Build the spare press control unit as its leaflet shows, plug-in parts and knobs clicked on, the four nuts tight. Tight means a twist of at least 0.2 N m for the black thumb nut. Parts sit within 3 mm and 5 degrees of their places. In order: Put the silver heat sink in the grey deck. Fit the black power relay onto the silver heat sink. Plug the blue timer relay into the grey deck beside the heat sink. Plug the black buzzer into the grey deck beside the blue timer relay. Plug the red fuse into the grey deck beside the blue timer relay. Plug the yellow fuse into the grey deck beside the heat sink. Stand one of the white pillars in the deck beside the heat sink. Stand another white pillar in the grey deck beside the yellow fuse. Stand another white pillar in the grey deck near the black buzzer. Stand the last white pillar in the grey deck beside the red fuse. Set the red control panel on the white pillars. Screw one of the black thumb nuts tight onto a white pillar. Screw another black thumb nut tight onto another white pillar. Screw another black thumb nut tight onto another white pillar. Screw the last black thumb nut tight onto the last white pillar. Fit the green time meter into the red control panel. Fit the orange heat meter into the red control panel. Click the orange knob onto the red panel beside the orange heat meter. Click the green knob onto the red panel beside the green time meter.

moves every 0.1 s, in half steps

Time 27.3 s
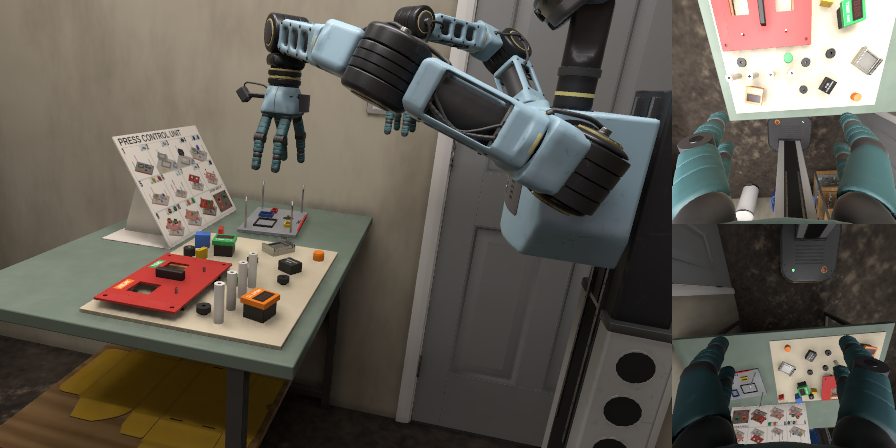C516 R542518528500600500474500403112t519434631i519566631m481566631r481434631e607471569 L481534478500600500526500597112t519566631i519434631m481434631r481566631e522492414

R503498499 L503498499
B502498505
B509492517
R501500498 L501500498 B518485533
B527479549
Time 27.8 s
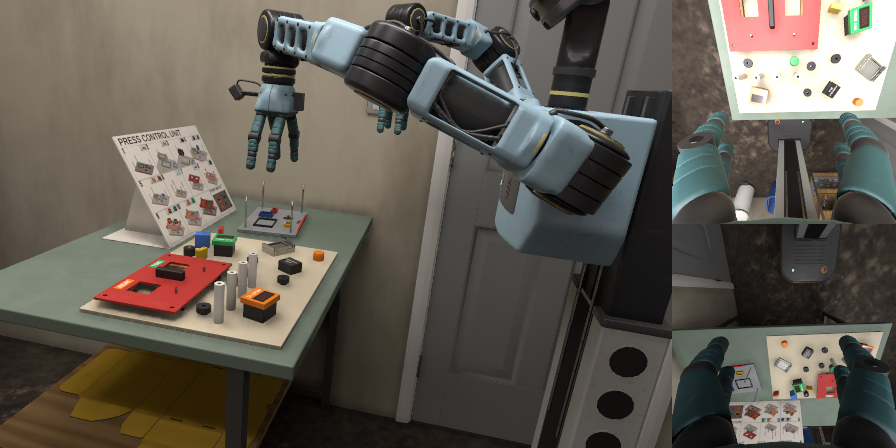C516 R535518528500600500480500402112t519434631i519566631m481566631r481434631e600471572 L478534474500600500519500598112t519566631i519434631m481434631r481566631e521492414

B534474561
B538470569
B540469572
B539470571
B536473565
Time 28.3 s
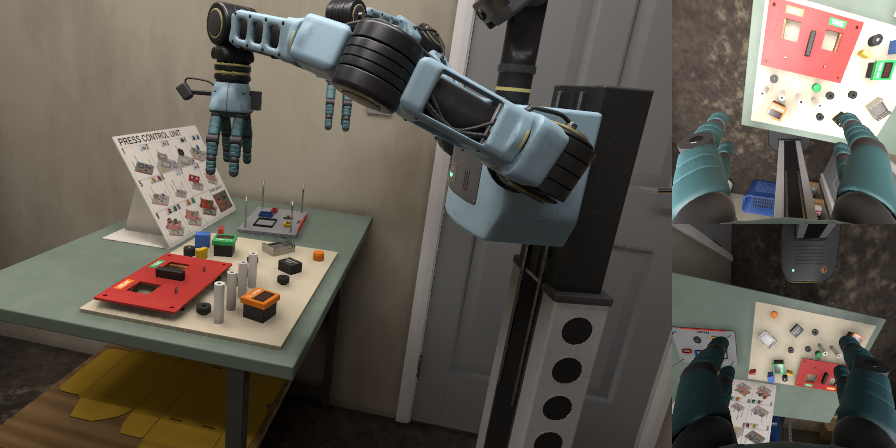C516 R506518526500600500502500400112t519434631i519566631m481566631r481434631e557471582 L462535461500600500497500600112t519566631i519434631m481434631r481566631e519492410

B530477554
B522482540
B512489523
hold
hold
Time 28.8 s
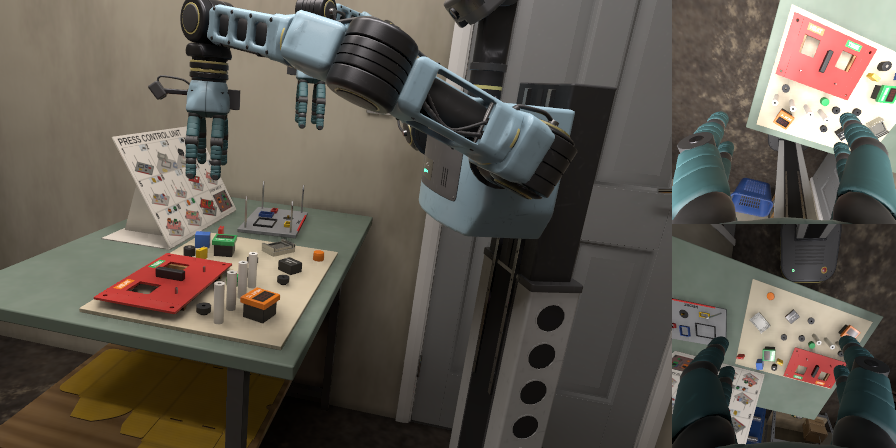C516 R491518522500600500515500401112t519434631i519566631m481566631r481434631e535471584 L455534451500600500485500599112t519566631i519434631m481434631r481566631e518492407

hold
hold
hold
hold
hold
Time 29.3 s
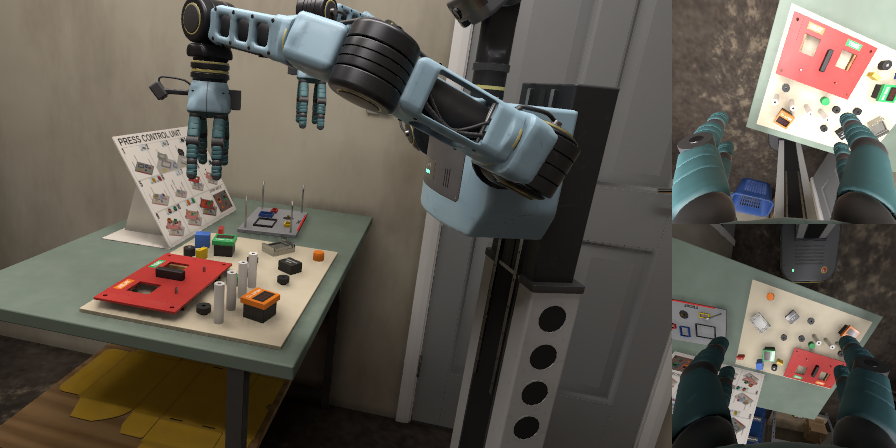C516 R491518521500600500514500401112t519434631i519566631m481566631r481434631e535471584 L455535451500600500485500599112t519566631i519434631m481434631r481566631e518492408

hold
hold
hold
hold
hold
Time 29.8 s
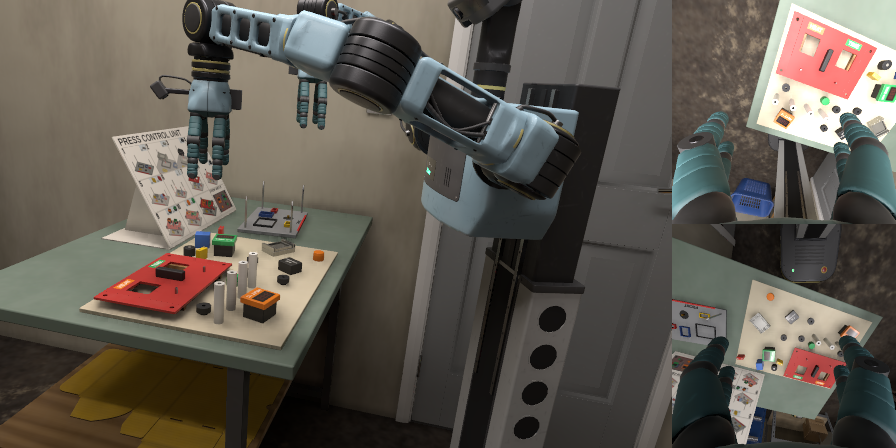C516 R491518521500600500514500401112t519434631i519566631m481566631r481434631e535471584 L455534451500600500485500599112t519566631i519434631m481434631r481566631e518492408

R501498503
R497498516499498502500
R488498536501496504500e516506516
R478500560499492508500e527510526
R470504583501490511500e539514534
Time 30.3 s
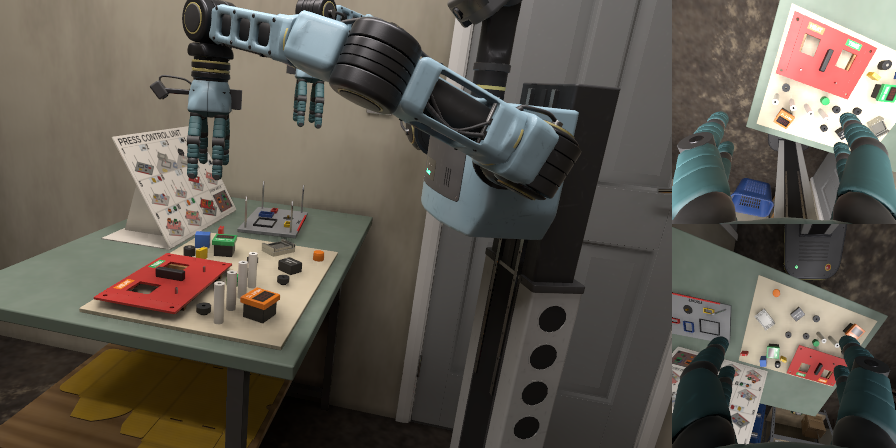C516 R489518528497600499517500402112t519434631i519566631m481566631r481434631e537472587 L455534451500600500485500599112t519566631i519434631m481434631r481566631e518492408

R470508604501484511500e546526545
R470516621501480511500e551536551
R476528631499472510500e553552557
R481546635497464508500e552564559
R488564627498456506500e546576557
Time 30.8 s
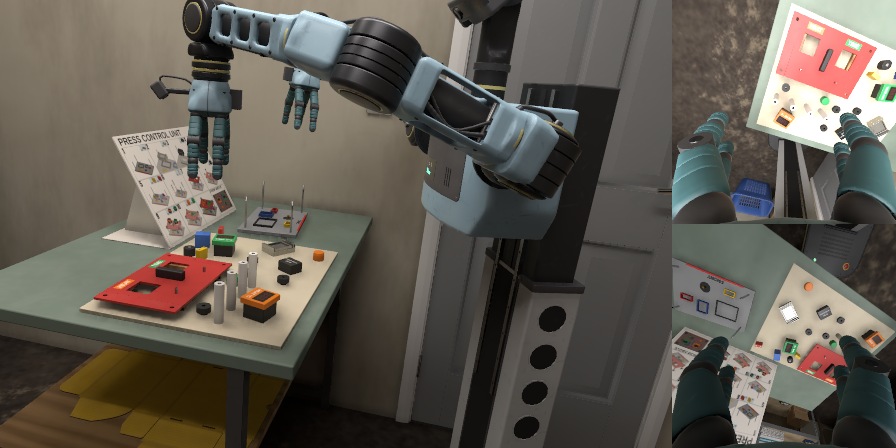C516 R482524554491599495536498407112t519434631i519566631m481566631r481434631e548481599 L456534451500600500485500599112t519566631i519434631m481434631r481566631e518492408

R493584611499446504500e536588552
R497602585497434503500e523594544
R499618554497420501500e507602536
R497626522497410501500e489602526
R495626490499400504500e471606518
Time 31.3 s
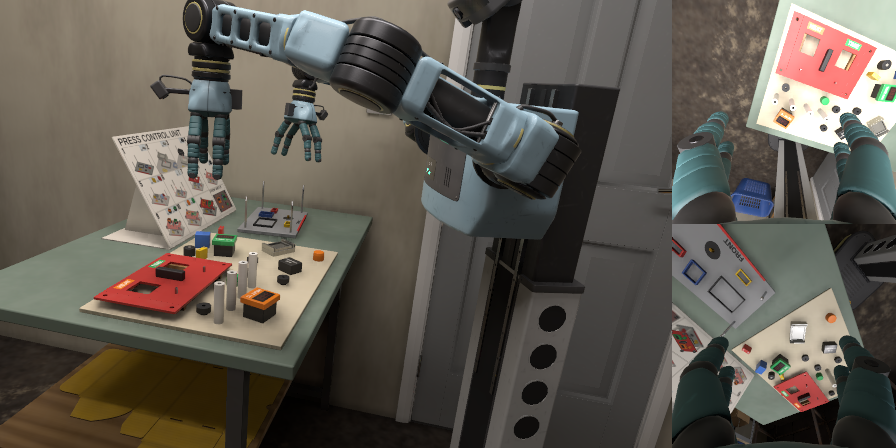C516 R481547569494599486578496438112t519434631i519566631m481566631r481434631e553502608 L456534451500600500485500599112t519566631i519434631m481434631r481566631e518492408

R492620460501394504500e451600507
R490610436504388506500e437594494
R488598422506386506500e427576484 Le499500504
R489584418508388509500e425560477
R490566421511394510500e428540474
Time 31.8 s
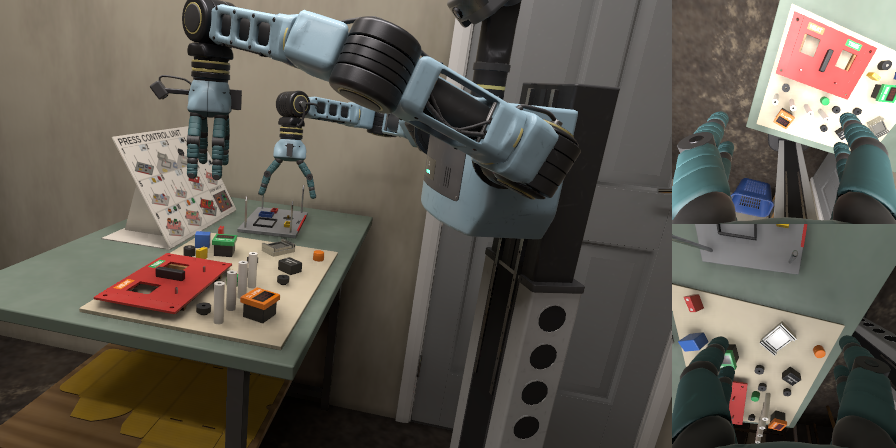C516 R478568557502599487600499507112t519434631i519566631m481566631r481434631e541520607 L455535451500600500485500599112t519566631i519434631m481434631r481566631e518492408

R494552429513404511500e434524472
R495540439514414509500e443512475
R495530450513428506500e449506475
R498522461511444506500e459500478
R498514474509460505500
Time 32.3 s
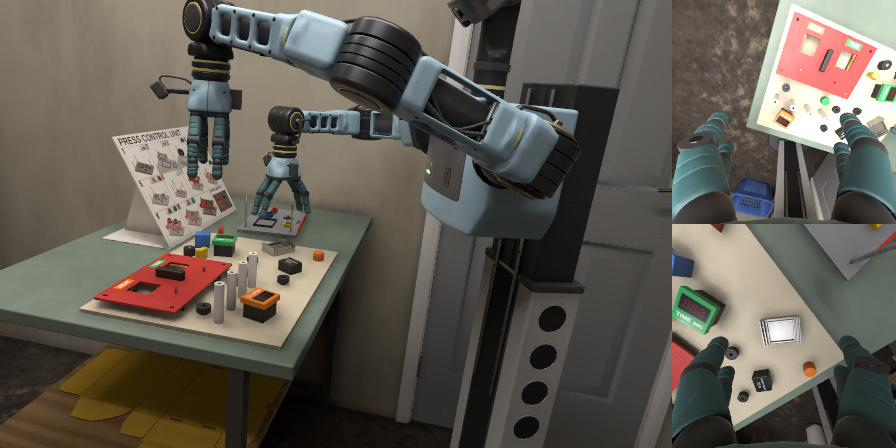C516 R477577544501600498575500566112t519434631i519566631m481566631r481434631e529523602 L455534451500600500485500599112t519566631i519434631m481434631r481566631e518492408

R501506485505476504500
hold
hold
hold
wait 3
R505498497
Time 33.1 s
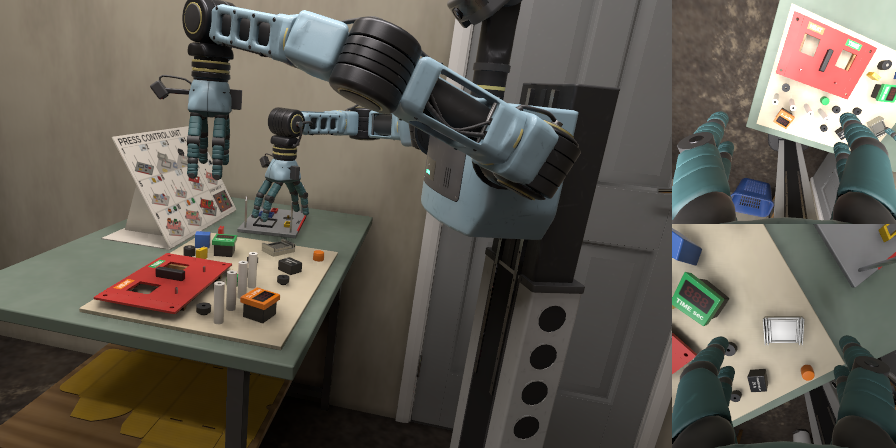C516 R476578543500600500570500571112t519434631i519566631m481566631r481434631e527523601 L455534451500600500485500599112t519566631i519434631m481434631r481566631e518492408

hold
hold
hold
R501514498502500501500t500503500i500497500m500497500r500503500 L519498487500498500500
R501530496t500512500i500488500m500488500r500512500 L536498474500494500500
R501550496t500512500 L562498453500488500500
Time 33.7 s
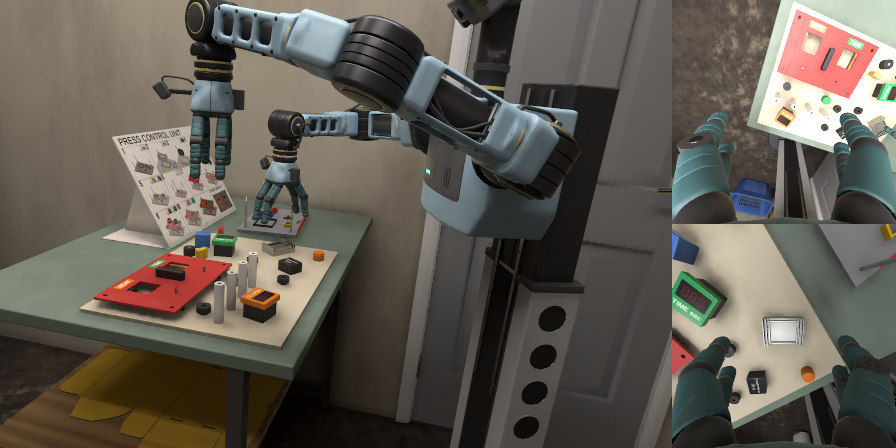C516 R477580543500600500570500571107t519439631i519562632m481562632r481438632e527524601 L458534450500600500484500599112t519566631i519434631m481434631r481566631e519491405

R503558497t500510500i500489500m500489500r500511500 L584498437500482500500
R503556499t500506501i500490502m500490502r500510502 L600498426500480500500
R504546499t500502500i500497500m500497500r500503500 L611498421501478498500
R503526499t500508501i500488501m500488501r500512501 L614498418501478498500
R503512499t500518500i500473499m500473499r500527499 L616498418501476496500
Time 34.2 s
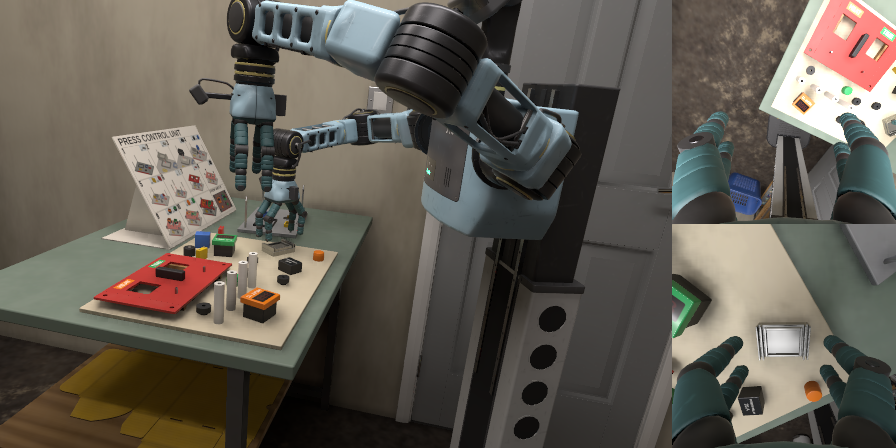C516 R477590543500600500570499571084t519449632i519550632m481550632r481450632e527527600 L475534437499600500472500596112t519566631i519434631m481434631r481566631e533491383

Rt500502500i500497500m500497500r500503500 L616498418501476496500
Rt500493498i500510498m500510498r500490498 L616500418501476496500
L614500418499476497500e604526427
Rt500494499 L614500418499476497500
L614498418499476497500
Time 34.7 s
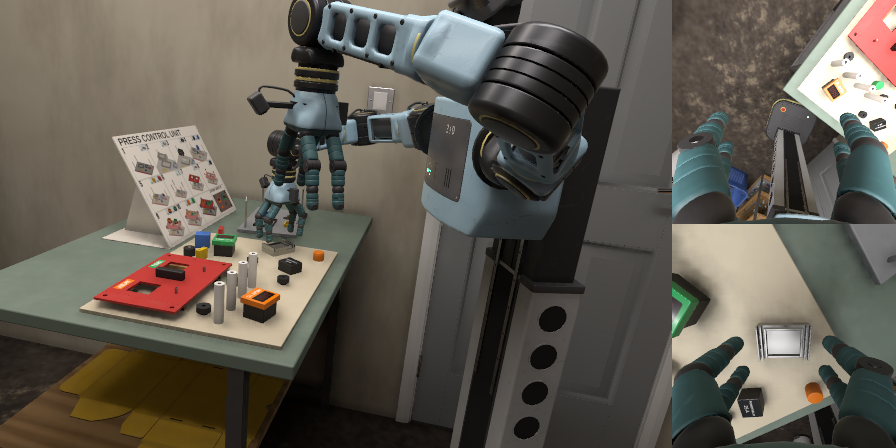C516 R477591543500600500570500571083t519450631i519549631m481549631r481451631e527527600 L501534418498600500454499589112t519566631i519434631m481434631r481566631e555496365

L613498419499478496500
L605500425499480496500
L593500434499482496500
L571500452499486497500
L549500468499490497500
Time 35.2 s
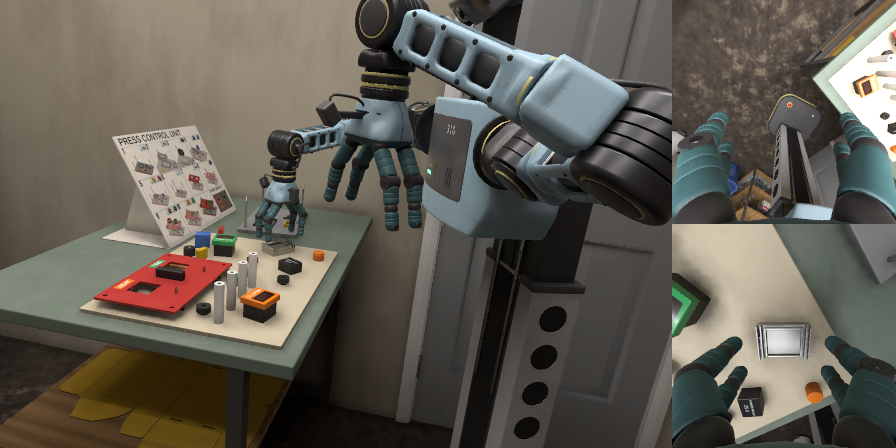C516 R477591543500600500570500571085t519449631i519551631m481550631r481450631e527527600 L522534403499600501441499581112t519566631i519434631m481434631r481566631e576508357

L525498483
L511498493
hold
hold
hold
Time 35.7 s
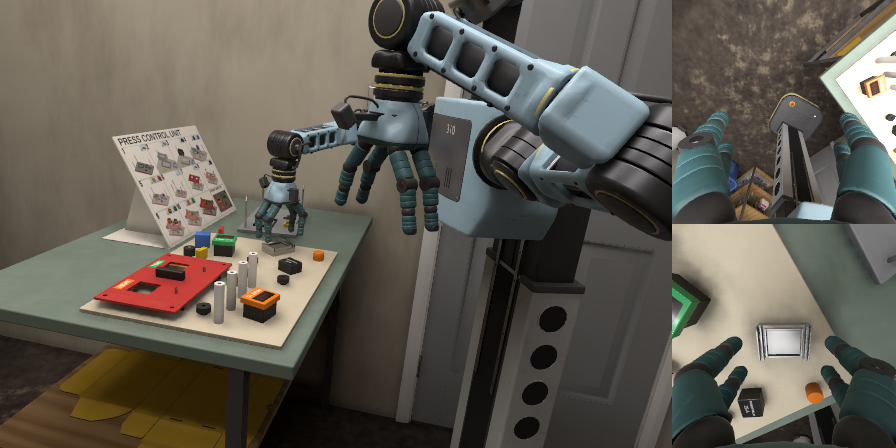C516 R477591543500600500570500571085t519449631i519551631m481550631r481450631e527527600 L524534401500600500440500580112t519566631i519434631m481434631r481566631e579510357

hold
hold
L504498499
R501500503
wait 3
R499516502
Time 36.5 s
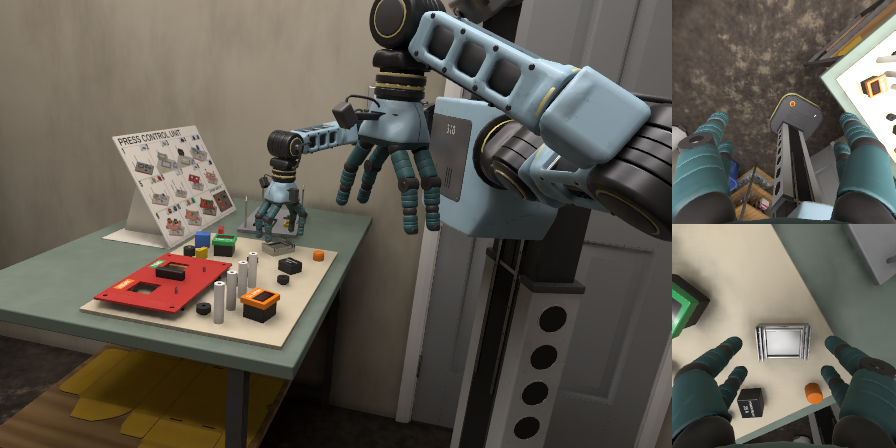C516 R477591543500600500570500571085t519449631i519551631m481550631r481450631e527527600 L525534401500600500440500580112t519566631i519434631m481434631r481566631e579510357

R499532504
R499546502
R499544502
R502530501
R502514501
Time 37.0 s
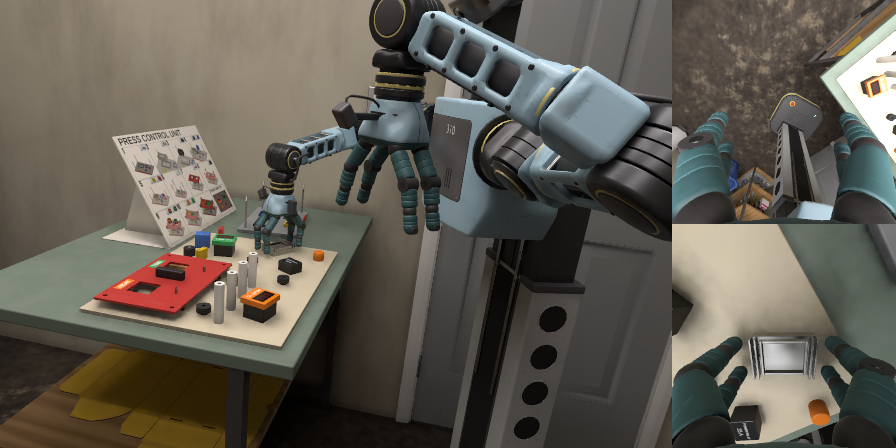C516 R476599543500600501570499571086t519449631i519551631m481551631r481450631e526529599 L525534401500600500440500580112t519566631i519434631m481434631r481566631e579510357

hold
hold
hold
Rt500512500i500488500m500489500r500511500
Rt500508501i500488501m500488501r500512501
Rt500504500i500496500m500496500r500504500
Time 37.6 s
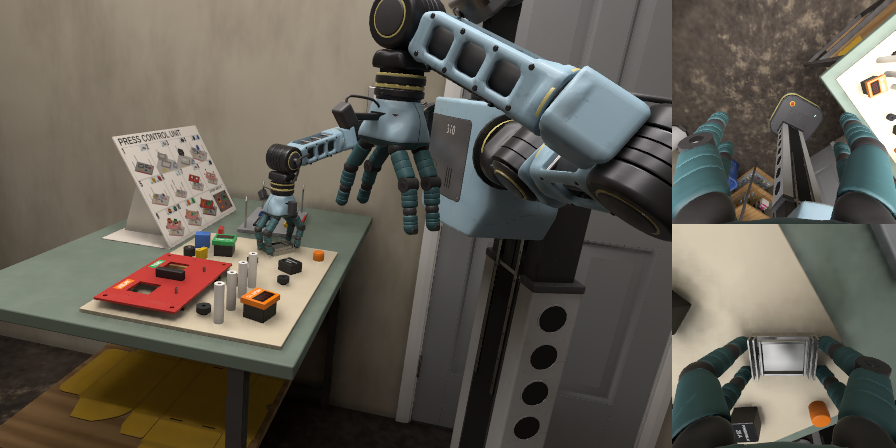C516 R476600543500600500570500571069t519457631i519542631m481542631r481458631e526529599 L525534401500600500440500580112t519566631i519434631m481434631r481566631e579510357

Rt500504500i500496500m500495500r500505500
Rt500512499i500483498m500483498r500518498
Rt500524497i500465493m500465493r500535493
Rt500529493i500457487m500457487r500543487
Rt500523496i500464492m500465492r500535492
R502494501t500517498i500471495m500472495r500528495
R502484501t500512499i500478497m500479497r500521497
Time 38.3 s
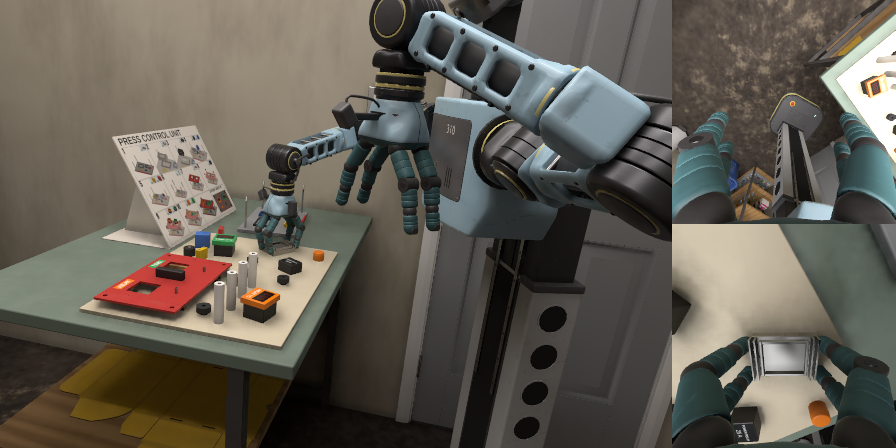C516 R476599543500600500570500571064t519460631i519540631m481540631r481460631e526529599 L525534401500600500440500580112t519566631i519434631m481434631r481566631e579510357

R502474501t500509499i500483498m500484498r500516498
R502466501t500507500i500486499m500486499r500513499
R500462500t500507500i500487499m500488499r500512499
R500462500
R502468501t500509500i500486499m500487499r500514499
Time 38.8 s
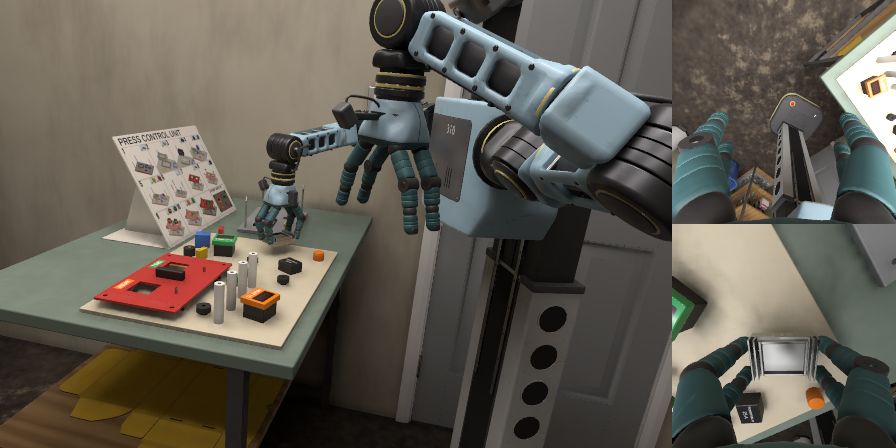C516 R476592543500600500570500571065t519459631i519540631m481540631r481459631e527528600 L525534401500600500440500580112t519566631i519434631m481434631r481566631e579510357

Ri500485499m500485499r500516499
Rt500510500i500484499m500484499
Rt500510499i500484498
Ri500483498m500483498r500517498
Rt500511499
R502494501t500510499
R499480510498496499500i500484498m500484498r500516498
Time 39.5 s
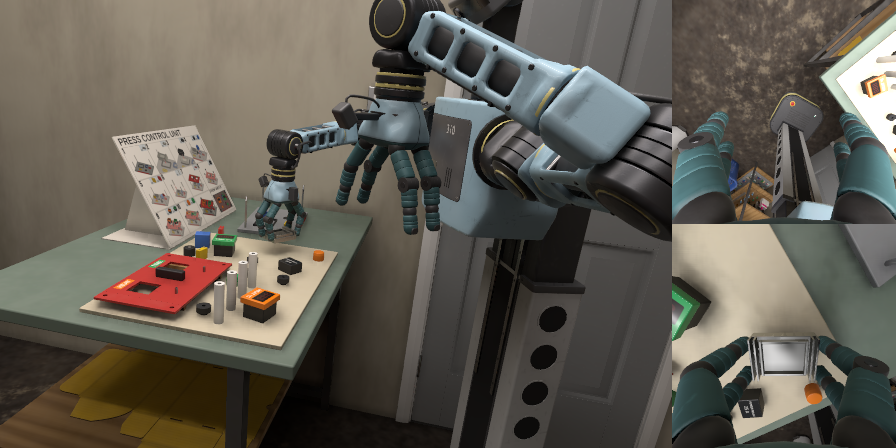C516 R476591543500600500570500571065t519460631i519540631m481540631r481459631e527527600 L525534401500600500440500580112t519566631i519434631m481434631r481566631e579510357

R494458523498492499500t500509500m500485499r500515499
R488432542500484500500i500485499
R483414558500478500500t500508500m500486499r500514499
R478406573500472500500t500509500m500485499r500515499
R476408585500468500500t500511499i500483498m500483498r500517498
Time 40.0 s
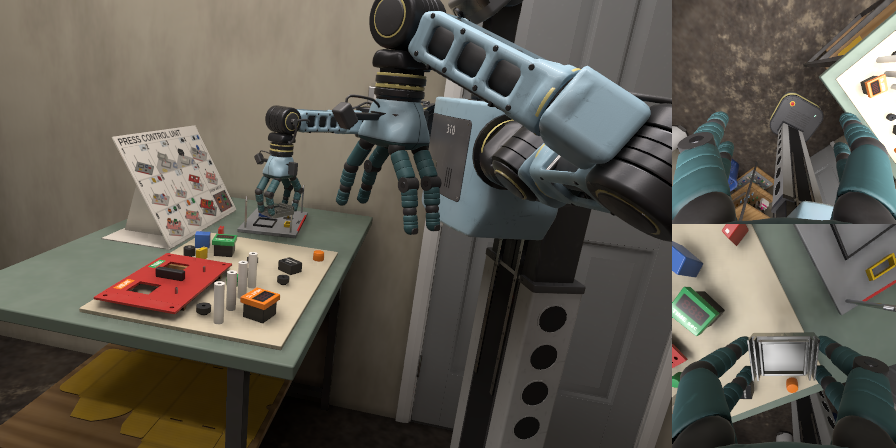C516 R473575554500600500560500580065t519459631i519540631m481540631r481459631e531523603 L525534401500600500440500580112t519566631i519434631m481434631r481566631e579510357

R472422598500464500500i500482498r500518498
R469440608500460500500m500482498
R465464617500456500500m500483498
R464484623501454503500t500510499i500483498r500516498
R463502625501454503500
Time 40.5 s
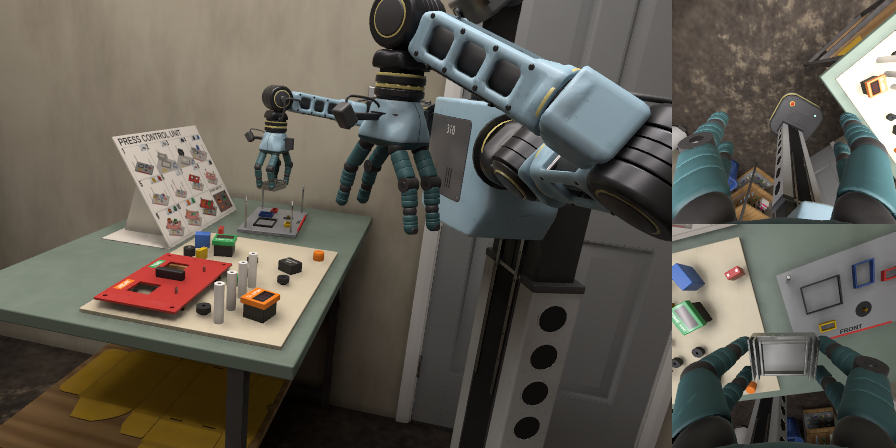C516 R465566578500600499532501595065t519460631i519540631m481540631r481459631e536519605 L525534401500600500440500580112t519566631i519434631m481434631r481566631e579510357

R465514623501454503500t500509500i500484499m500485499r500515499
R469532612502458501500i500485499
R473548594502464501500m500486499r500514499
R484570562504478501500i500484498m500485498r500516498
R492584531t500511499i500482498m500483498r500517498
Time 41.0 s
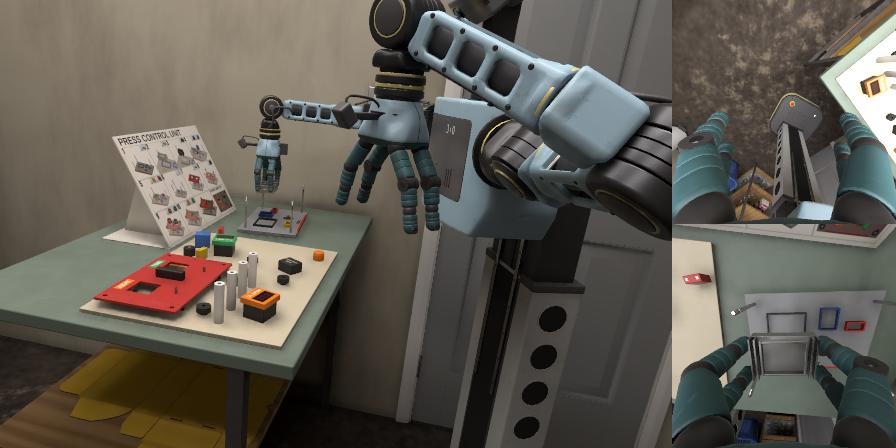C516 R459575598501600499507501600065t519459631i519540631m481540631r481459631e535521605 L525534401500600500440500580112t519566631i519434631m481434631r481566631e579510357

R499592508m500482498r500518498
R503592499e494510498
R503580497m500483498r500517498
R503562499
R503536499499500502500t500510499i500483498m500484498r500516498
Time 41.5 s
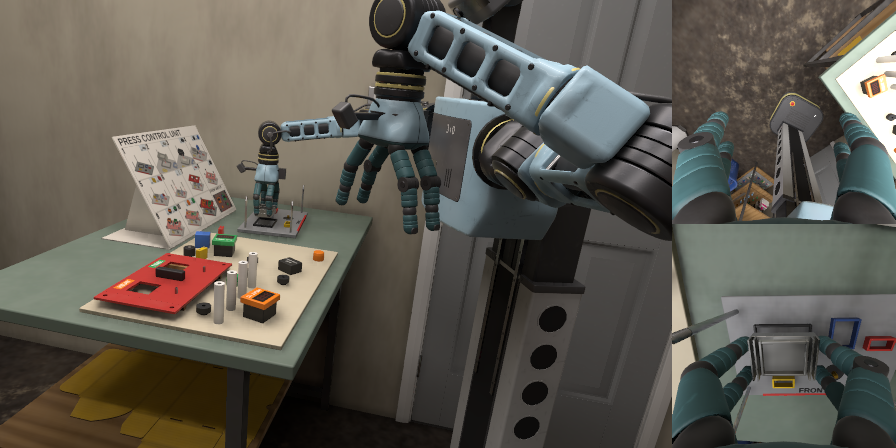C516 R459592599500600500506500600065t519460631i519540631m481540631r481459631e534523604 L525534401500600500440500580112t519566631i519434631m481434631r481566631e579510357

R503516499
hold
Rt500509500i500485499m500485499r500515499
hold
R503498499r500514499
Ri500484498r500516498
R503500499t500511499i500482498m500482498r500518498
R503506497502500501500
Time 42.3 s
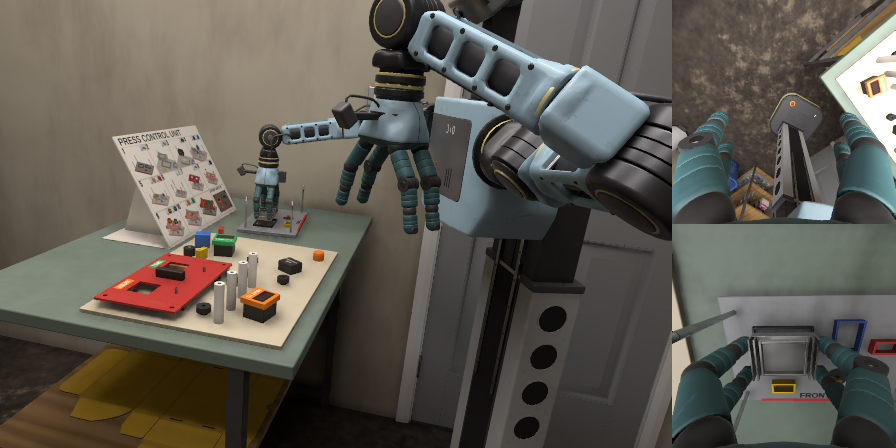C516 R459594598500600499506501600065t519459631i519540631m481540631r481459631e534523604 L525534401500600500440500580112t519566631i519434631m481434631r481566631e579510357

R506514496
R506518496
R503518499
R502514501t500510499i500483498m500484498r500516498
R502512501
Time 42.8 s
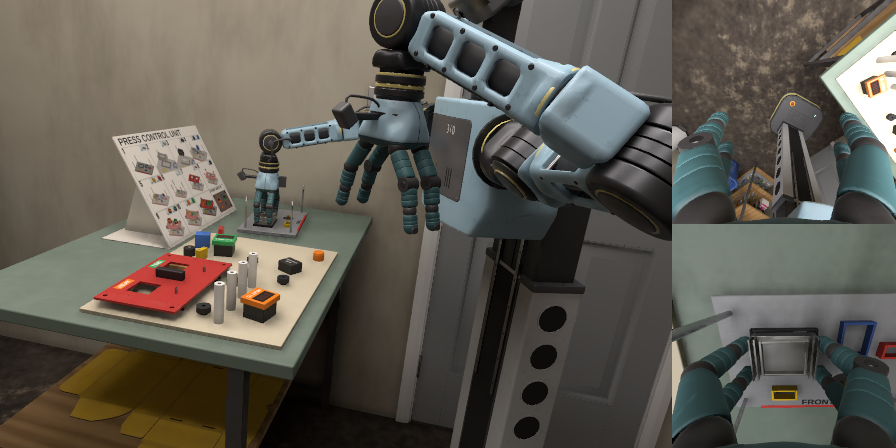C516 R459597598500600500506500600065t519460631i519540631m481540631r481459631e534524604 L525534401500600500440500580112t519566631i519434631m481434631r481566631e579510357

R503508499
Rt500509500i500485499m500485499r500515499
hold
Rt500508500i500486499m500487499r500513499
Rt500509500i500484499m500485499r500515499
Rt500510499i500483498m500483498r500517498
Rt500505500i500491500m500492500r500508500
Rt500499500i500501500m500501500r500499500
Rt500498500i500502500m500502500r500498500
Rt500496500i500504500m500504500r500496500
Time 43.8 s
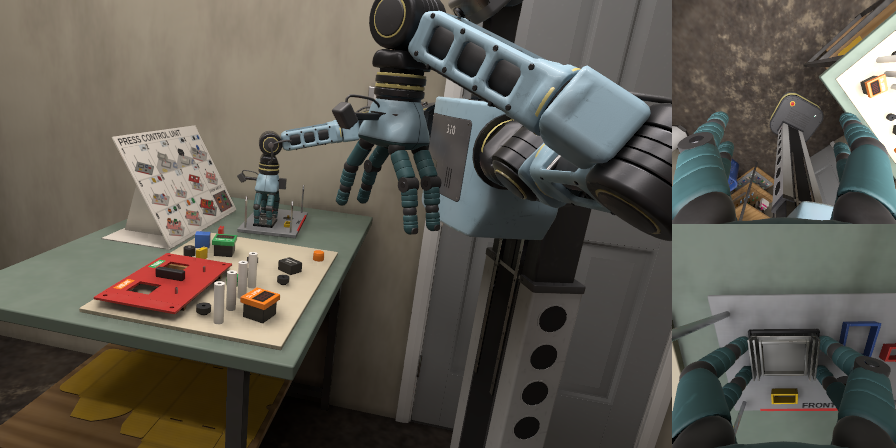C516 R460598598499600500506500600069t519458631i519543631m481543631r481458631e534524604 L525534401500600500440500580112t519566631i519434631m481434631r481566631e579510357

Rt500492500i500507500m500507500r500492500
Ri500507500m500507500r500493500
Rt500496500i500504500m500505500r500496500
Rm500502500
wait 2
R503478499t500511500i500489500m500489500r500512500
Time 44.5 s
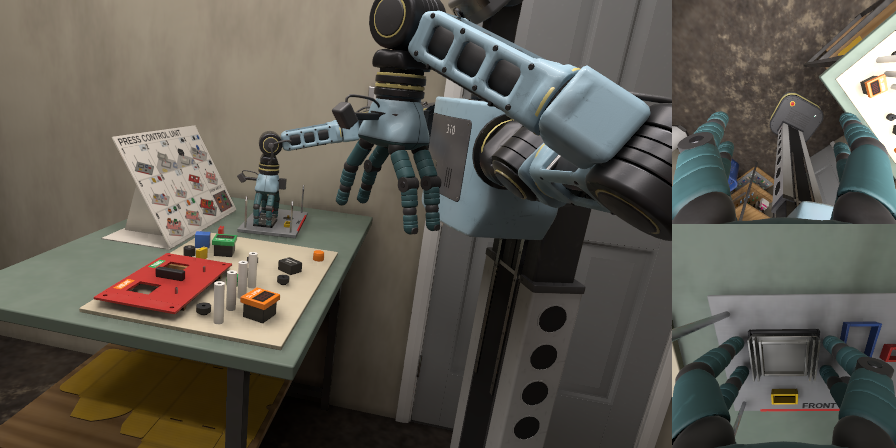C516 R460598598499600500506500600081t519451631i519548631m481549631r481451631e534524604 L525534401500600500440500580112t519566631i519434631m481434631r481566631e579510357

R503452499
R503418499t500511500i500489500m500489500r500511500
R503394499500498500500t500501500i500498500m500498500r500502500
R503380492500494500500t500512498i500482497m500481497r500518497
R506382481500484500500t500504500i500496500m500496500r500504500
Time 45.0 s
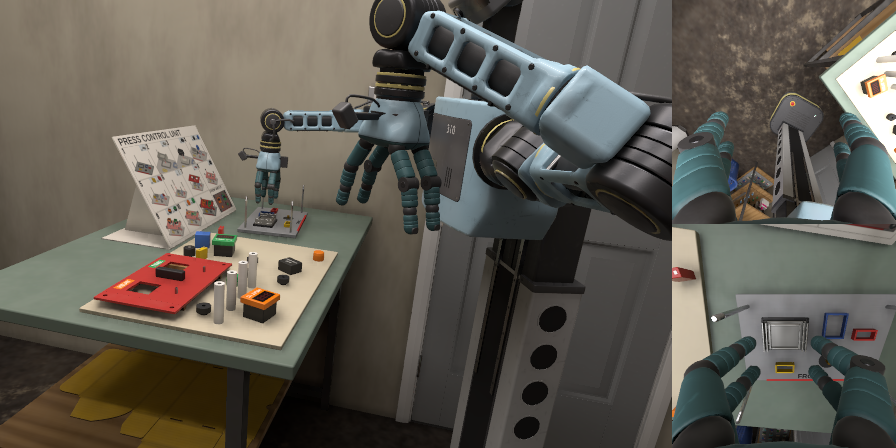C516 R460582598499600500505500600056t519463631i519536631m481536631r481465631e536521605 L525534401500600500440500580112t519566631i519434631m481434631r481566631e579510357

R517408455500462500500t500511498i500484497m500485497r500516497
R526440428501440498500t500498501i500504501m500504501r500495501
R531466407501424498500
R533480399501418498500m500507501
R534486397500416500500t500498500i500504500
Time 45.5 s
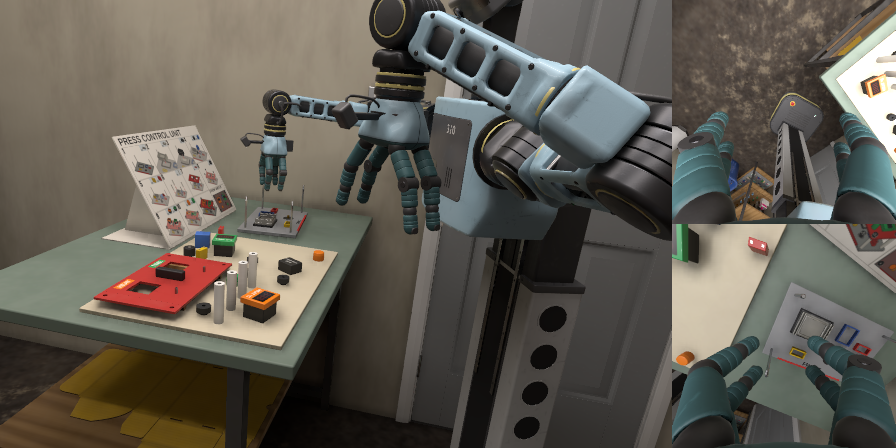C516 R465569581498600501459499591050t519467631i519533631m481533631r481467631e538519606 L525534401500600500440500580112t519566631i519434631m481434631r481566631e579510357

R535490400499414497500
R535492400499414497500
R533494399499416497500
R534496397498416499500
R533498399498416499500e468500487
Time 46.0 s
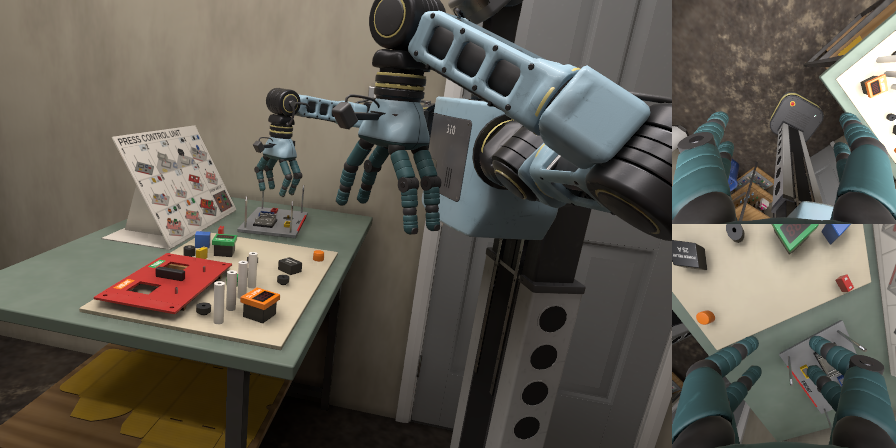C516 R471567560499600500414499551052t519466631i519534631m481534631r481466631e535520605 L525534401500600500440500580112t519566631i519434631m481434631r481566631e579510357

R534502397498416499500
R533504399498416499500
R535510400501416498500
R533516401501416498500
R533522401501416498500
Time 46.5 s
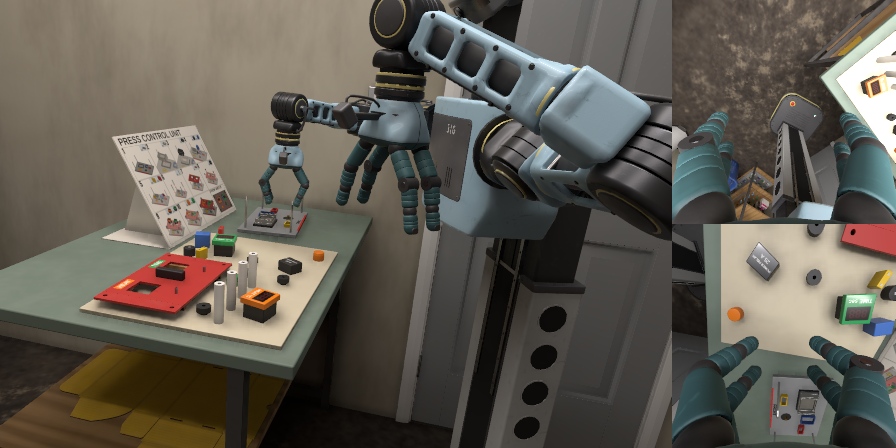C516 R478569541499600500400499497052t519466631i519534631m481534631r481466631e526521600 L525534401500600500440500580112t519566631i519434631m481434631r481566631e579510357

R533528399498416499500
R535538400498418499500
R535550402498418499500
R532566410498424499500
R528578421498432499500
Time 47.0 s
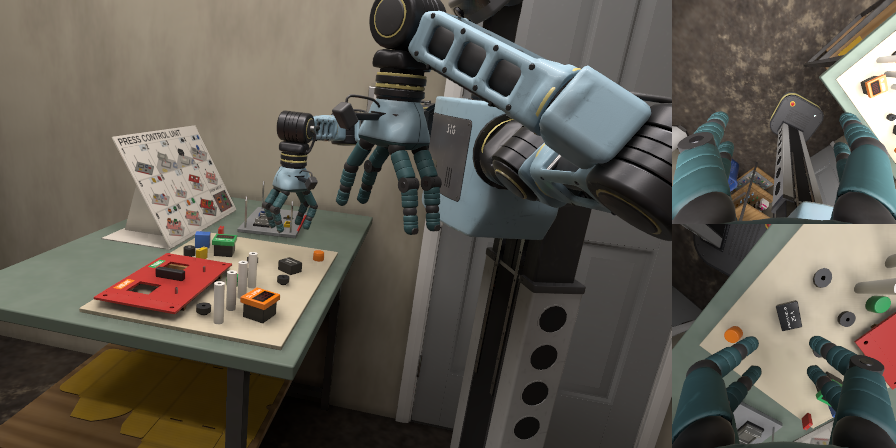C516 R485580518500600500423500436052t519466631i519534631m481534631r481466631e514527590 L525534400500600500440500580112t519566631i519434631m481434631r481566631e579510357

R521576444498452499500
R513564468498472499500
R506540487
hold
R502506501499500502500
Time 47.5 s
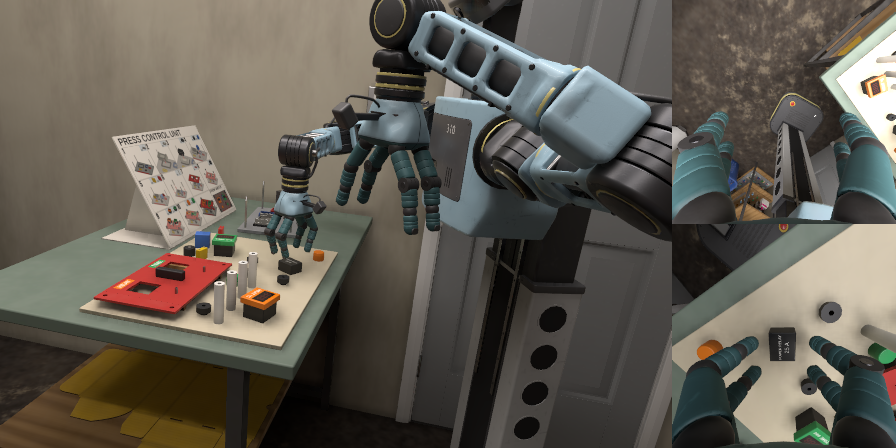C516 R487590512501600500435500424052t519466631i519534631m481534631r481466631e511533585 L525534400500600500440500580112t519566631i519434631m481434631r481566631e579510357

hold
hold
hold
R501516504e501500503
R502534507e502504501
R502546507
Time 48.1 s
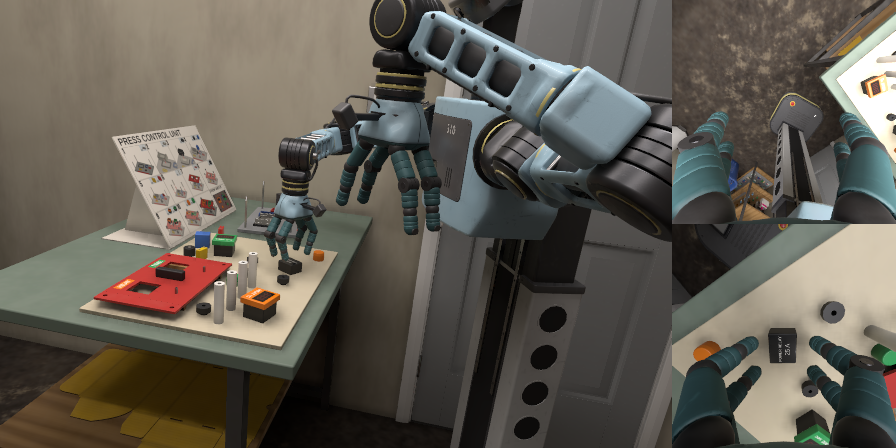C516 R487591512500600500435500424052t519466631i519534631m481534631r481466631e511533585 L525534400500600500440500580112t519566631i519434631m481434631r481566631e579510357

R503546505
R501532503
hold
hold
hold
